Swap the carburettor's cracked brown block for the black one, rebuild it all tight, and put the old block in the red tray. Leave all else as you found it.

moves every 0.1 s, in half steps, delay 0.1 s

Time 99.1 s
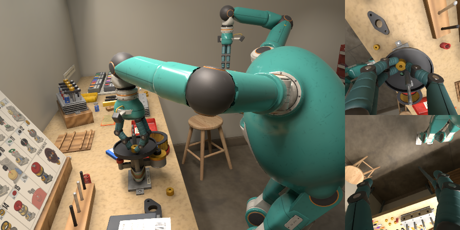C522 R565574600500600500473500404126t500425646i512574647m488574647e636534612 L464596432500600499402501519013t500514645i512484646m488484647e514540376

L500496500500446500500t500485494i500511496e502492501
Lm500512495
hold
L502500500500500500500m500513495
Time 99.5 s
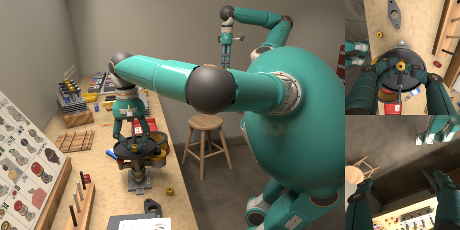C522 R565574600500600500473500404126t500425646i512574647m488574647e636534612 L464595431500600499401500486013t500514645i512484646m488484647e514539376

hold
L500496500
L500480500
L500458502
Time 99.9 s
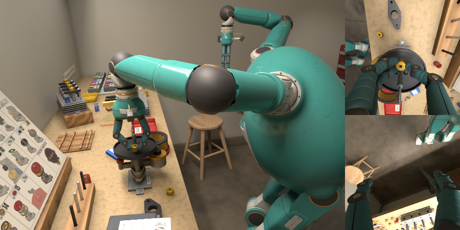C522 R565574600500600500473500404126t500425646i512574647m488574647e636534612 L464595431500600499401500486012t500514645i512484646m488484646e514539376

L502436501
L502426500
L501434498
L505454497500502500500
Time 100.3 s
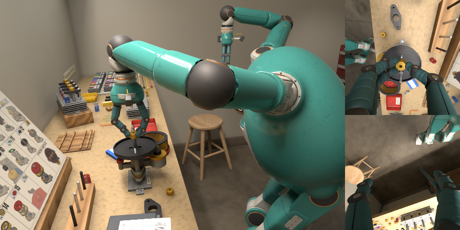C522 R565574600500600500473500404126t500425646i512574647m488574647e636534612 L464581431500600499401500486012t500514645i512484646m488484646e514536377

L517490487500508500500
L532526473500512500500
L544556464501516498500
L551574458501520498500
